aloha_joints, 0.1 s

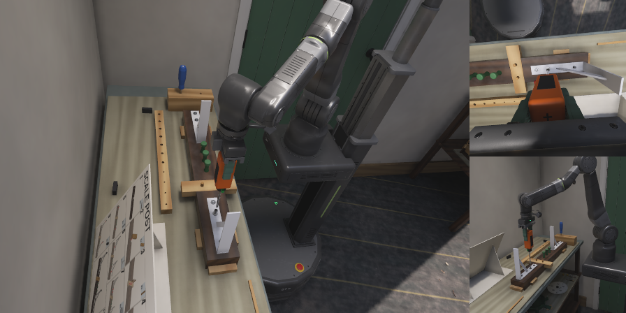R joints -44 28 82 0 70 43, 449 283 271, -1 0 -100, 0 100 0, 42. Torso joints 522. Base. Camera 645 829 871, -27 -67 -69, -96 21 17
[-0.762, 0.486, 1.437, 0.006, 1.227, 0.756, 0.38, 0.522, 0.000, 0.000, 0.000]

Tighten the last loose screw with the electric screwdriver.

[-0.762, 0.489, 1.453, 0.004, 1.199, 0.765, 0.29, 0.522, 0.000, 0.000, 0.000]
